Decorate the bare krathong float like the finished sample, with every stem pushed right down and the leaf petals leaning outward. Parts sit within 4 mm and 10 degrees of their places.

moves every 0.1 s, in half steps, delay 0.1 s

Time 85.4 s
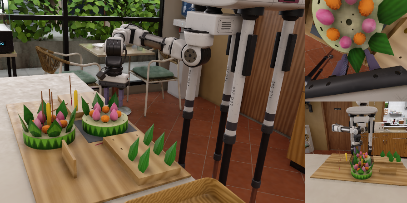C520 R468611537501600501403500526048e476552627

hold
hold
R500500498500500500510
R500500498500500500507
R500500500
hold
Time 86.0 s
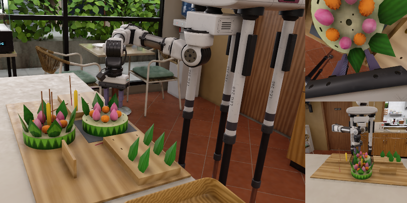C520 R468612537501600501403500526048e475552627

hold
R500486500
R500468500
R501456498
R504452493
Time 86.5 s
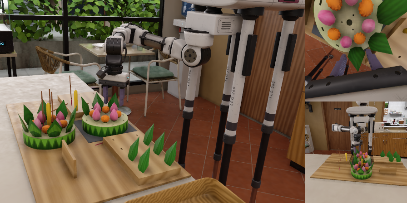C520 R468609537500600501403500526055e476550627

R518458473500504500500
R532468448500510500503
R548480423500522500500
R557488409500532500500
R562494403500542500500
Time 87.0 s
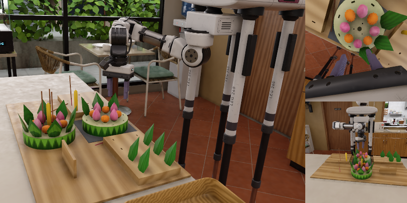C520 R474599527500600501406500534057e472543617

R562496403500548500500e480476391
R562496405500550502500e487478388
R560496406500550502500
R560498404498548500500
R562502403498544500500
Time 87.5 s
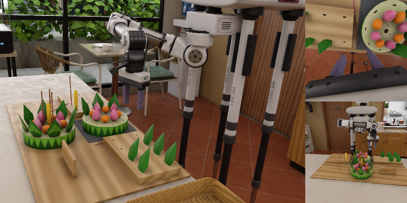C520 R491597500500600501429499570058e467536587

R558514411500534500500
R548528423500524500500
R532534448498514500500
R516532475498506500500
R504522493
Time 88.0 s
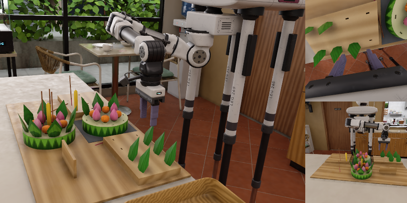C520 R504602478500600501451500587058e470535562

hold
hold
hold
R500516502500498500500
R500534502500496500500
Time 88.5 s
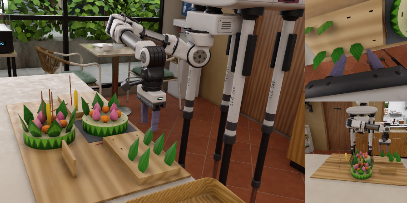C520 R504605478500600500452500588058e470536560

R502542501
R502540501500498500500
R500530500
R500520500
R500510500
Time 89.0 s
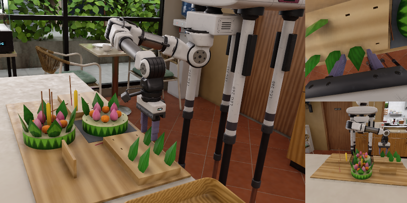C520 R505614478500600500450500587058e469540559

R500506500500500500460
R500502500500500500460
R500500500500500500460
hold
R500500500500500500490
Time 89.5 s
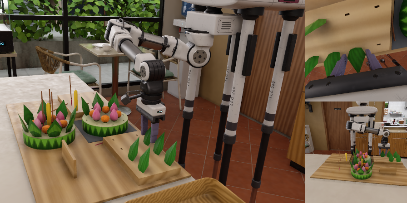C520 R505616478500600500450500587049e469541559

R500500500500500500490
R500498500500500500490
R500482500
R498462500
R494438501500492500500
R487422505500480500500
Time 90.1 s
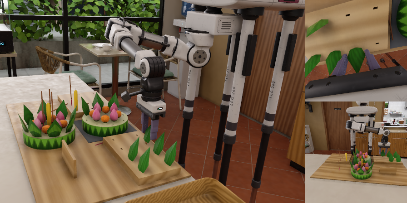C520 R504612478500600500450500587048e469539560

R471420514500456500500
R454430522502434500500e492496539
R443450527501418498500
R437468529501408498500
R435482529500402500500
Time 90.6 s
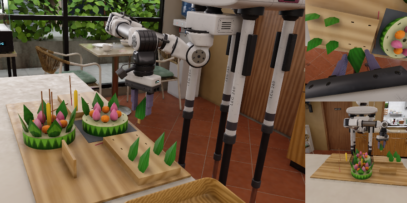C520 R496593482500600500416500555048e468536568

R437492529500398500500
R439498528500398500500
R441500528500398500500
R443498527500398500500
R443498527500398500500
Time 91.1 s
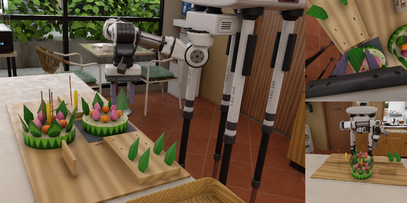C520 R479591491499600501406500465048e465543579

R441498526500400500500
R441500526500400500500e501498535
R437500529500398502500e503492534
R436502531500400502500e500506533
R432510532500404500500
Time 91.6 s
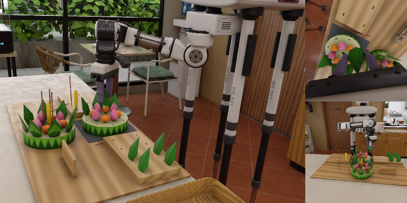C520 R463590498498600500473499404048e465545588

R428520533500410500500
R435538529500428500500
R450554523498448500500
R471554514498470500500
R489542505500486500500
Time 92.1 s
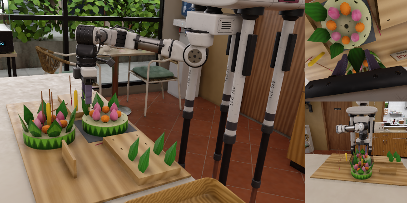C520 R446598507498600498543499410048e464553596

R498522500
hold
hold
hold
R502502500
R502506500502500501500
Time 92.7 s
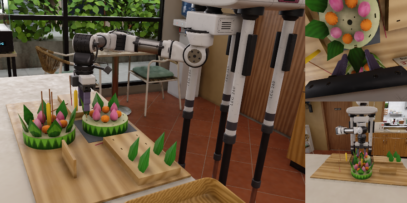C520 R444604508498600498549499413048e464556596

R502510500
R500512500
R500512500
R500510500
R500510500
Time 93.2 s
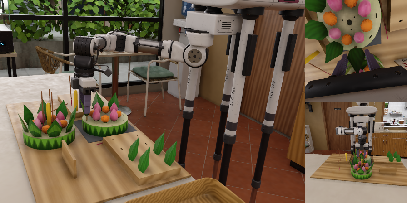C520 R445606508498600499549501413048e464557596

R500512500
R500514500
R502512500
R502512500
R501512498
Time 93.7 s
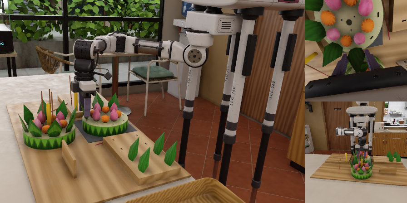C520 R445609508498600500549501413048e464559596

R500512498
hold
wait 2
R500500500500500500510
R500500500500500500507
hold
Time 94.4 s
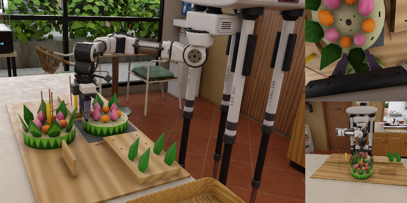C520 R445611508498600500549501413048e464559596

hold
hold
R500500500
R500492500
R500476500
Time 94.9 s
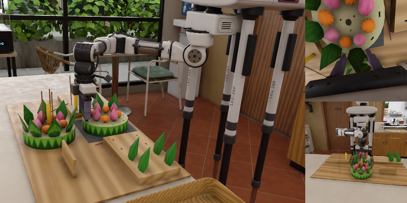C520 R445611508498600500549501413055e464559596

R501460498
R503452495
R511454487500508500500
R531466467500522500500
R545478451500542500503
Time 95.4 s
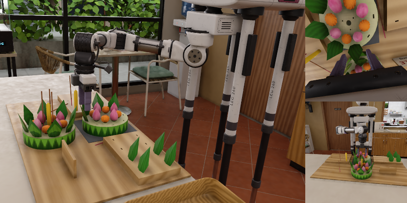C520 R446601506498600500547501412055e464554595

R551486443502564500500
R551492443502582500500
R550496446500590502500
R545498451500594500500e503492450
R542498454500596500500e504496453
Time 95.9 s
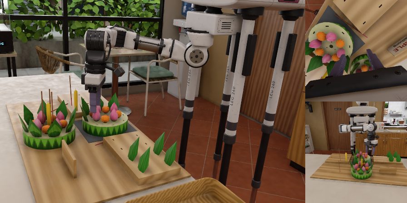C520 R459598492498600501487501401058e464549581

R540498457500598500500
R539498459498596500500
R537500459498596500500
R537500459500596502500
R538498457500596502500
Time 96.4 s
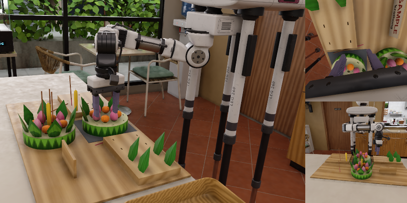C520 R469597480500600501415501448058e465547569

R538498457499596502500
R538500457498598500500
R542498454498598500500
R545500449500594502500
R548504446500592502500
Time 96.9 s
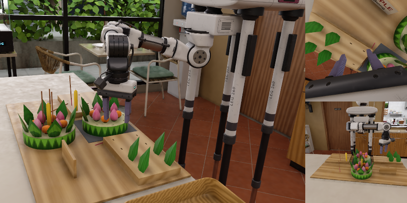C520 R480597467501600500406500535058e469542557

R550512446500582502500
R549524448500566502500
R540532457498546500500
R524532473498526500500
R508526490
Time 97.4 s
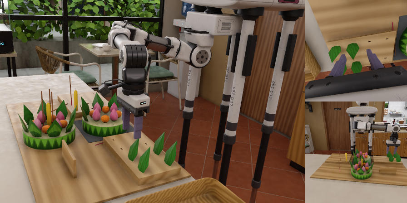C520 R492601453500600500448500586058e475541542

R503512497500502500500
hold
R500500500
hold
R500508500
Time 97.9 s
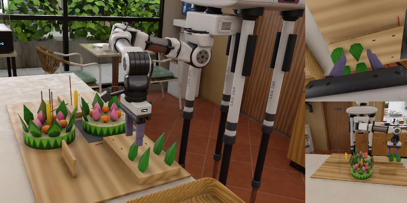C520 R493605452500600500452500588058e476543540

R502524501500498500500
R502536501500496500500
R500542500
R500536500
R500526500
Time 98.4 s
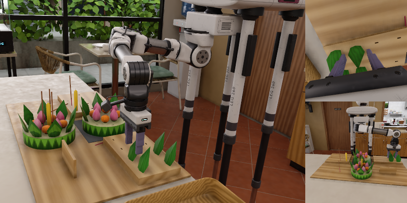C520 R493613452500600500451500587058e475546540

R500516500
R500510500
R500504500500500500460
R500500500500500500460
R500500500500500500460
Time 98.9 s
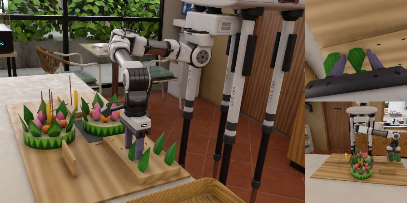C520 R493616452500600500451500587058e475548540

hold
R500500500500500500460
R500500500500500500490
R500492500500500500490e497504505
R500476500500500500490
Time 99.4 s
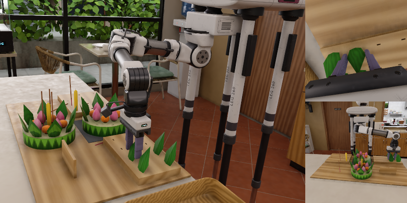C520 R493616452500600500451500587048e475548540

R501456504
R498436509
R493428531
R488434565
R481450594
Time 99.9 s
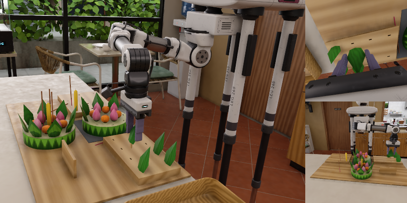C520 R493601457500600500451500587048e474542543

R478470613
R476486622
R477494626
R477496626501500498500
R477496626e494504628
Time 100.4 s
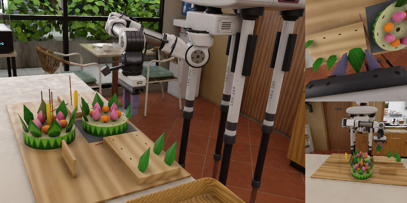C520 R487595488500600500451500587048e468536573

R477500626
R476504624
R479512617
R480528600
R486538572
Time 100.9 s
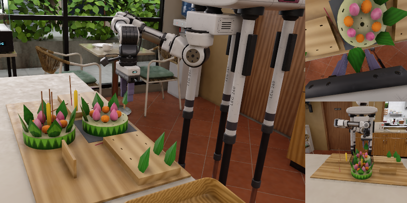C520 R482597520500600500451500587048e470537607

R493538537
R499530513
hold
hold
hold
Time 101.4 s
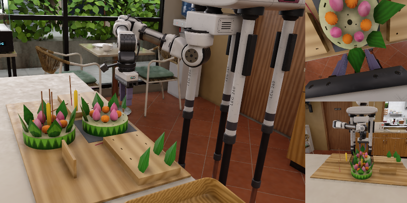C520 R481604528500600501451500587048e473541617

R500502500
R498508500501500498500
R498512500
R500512498
R500510498
R500510500
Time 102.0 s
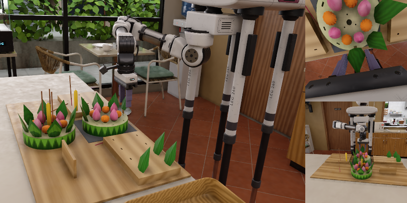C520 R480606528502600501451500587048e472542617

R500512500
R500512500
R500512500
R500510500
R500510500
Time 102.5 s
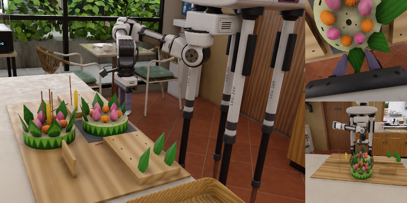C520 R480609528501600501451500587048e472543617

R500512500
R500512500
R502508500
hold
R500500500
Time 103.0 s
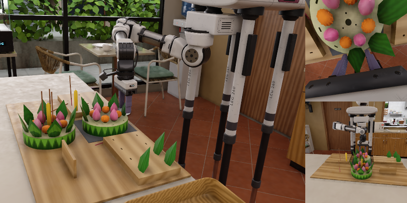C520 R480612528501600501451500587048e472545617

hold
R500500500500500500510
R500500500500500500507
hold
hold
hold
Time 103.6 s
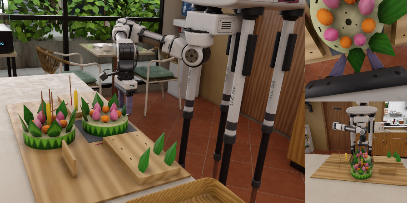C520 R480612528501600501451500587058e472545617

R500486500
R500466500
R501448496e503482497
R507434486500500500503
R522440457
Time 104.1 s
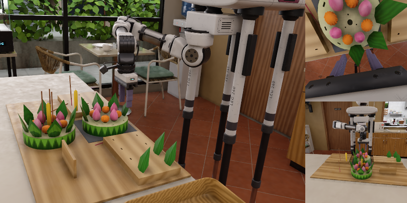C520 R481604527501600501451500587055e472542617

R541456419
R555478393
R561494383500502502500
R564502380
R564502378
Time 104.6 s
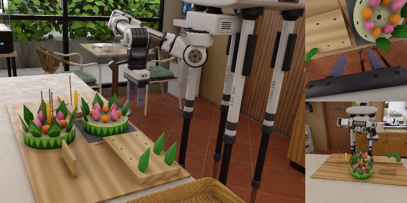C520 R493596502501600502451499587058e468534592

R564504378498500500500e513504365
R564508378e521512366
R560518387498502500500
R553532400
R536540431
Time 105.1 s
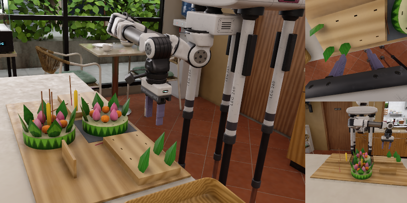C520 R509598470500600501452499588058e472535555

R518540464
R505528488
R501512498498500500500
hold
hold
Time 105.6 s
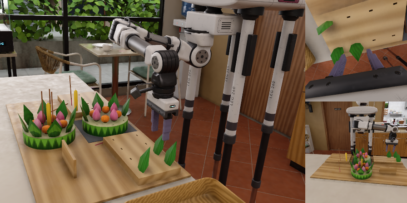C520 R513605463500600500452500588058e475539544

R498516500500498500500
R499534502500496500500
R500542502
R502540500
R502532500
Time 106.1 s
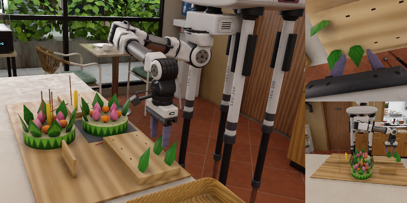C520 R513612463500600500451500587058e474541544

R500520500
R498510500
R500506500500500500460
R500504500500500500460
R500502500500500500460
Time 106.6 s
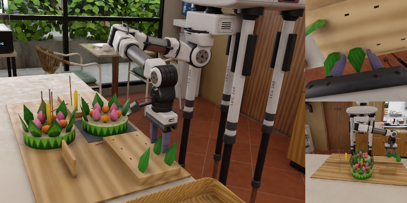C520 R513616463500600500451500587058e474544543

hold
hold
R500500502500500500490
R500496502500500500490
R500482502500500500490
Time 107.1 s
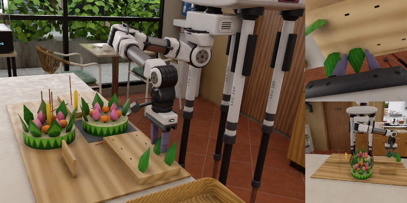C520 R513616463500600500451500587048e474544543

R499462502500498500500
R493442504500490500500
R486432508500478502500
R471438516500454500500
R458454523501432498500
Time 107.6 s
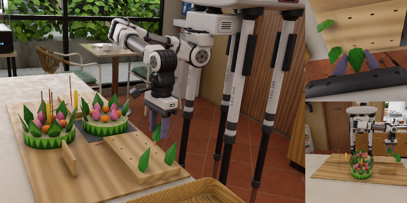C520 R511603464500600499440500580048e474539546

R451470527501416498500
R450482529500406500500
R454492528500402500500
R457498526500402500500
R458500523502402500500
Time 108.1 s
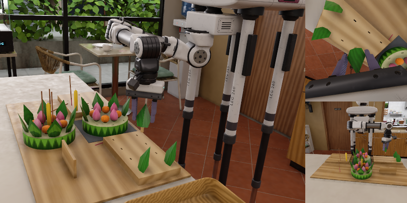C520 R498597472500600500401500510048e469540557

R458500523502400500500
R460500523500400498500e487528528
R462500522500402498500
R462502522500402500500
R464502522500402500500
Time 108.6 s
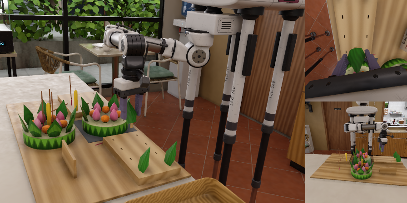C520 R488597479499600501431500427048e466547565

R464502522500402500500
R462500522500400500500
R460500523500400500500
R460502523500402500500
R457502524500402500500
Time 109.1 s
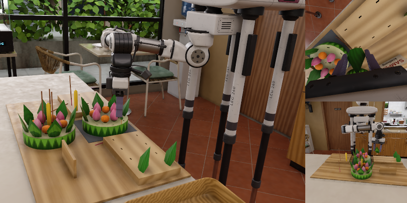C520 R478597485498600500517500401048e464551573

R455502526500402500500
R450504529498402500500
R444506533498404500500
R443510533500418500500
R444518533500438500500
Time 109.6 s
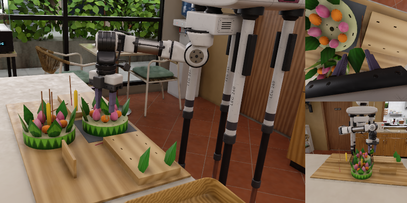C520 R464599493499600498587500451048e463555583

R458524523500464500500
R476526512500484500500
R493516504
hold
hold
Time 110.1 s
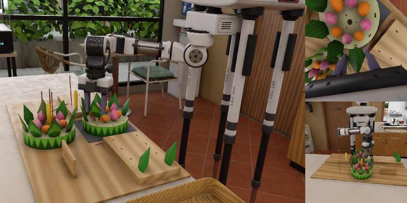C520 R457604498499600498596500473048e463559588

R500502500
R500506502499500502500e500508500
R502510501499498504500e500510508
R502510501499498504500e500508508
R500510502
R500512502
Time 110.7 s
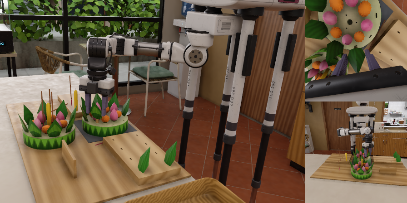C520 R457605498497600497596502474048e463560589

R500510500498500500500
R500510500
R500512500
R500512500
R500512500
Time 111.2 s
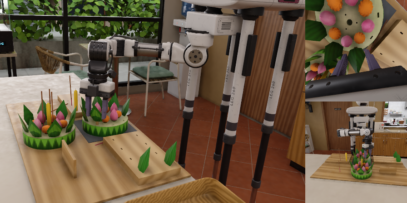C520 R457608498496600496596502474048e463562590

R500512500
R500512500
R500510500
R500506500
hold
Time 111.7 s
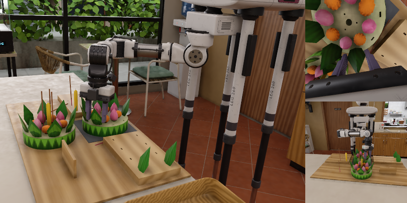C520 R457611498496600496596502474048e463563590

hold
R500500500500500500510
R500500500500500500507
hold
hold
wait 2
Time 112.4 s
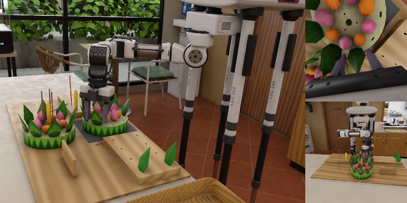C520 R457612498497600496596502474055e463563590

hold
R500486498
R500466498
R503446495500502500500
R508436492502508500500
R522444472502530500500
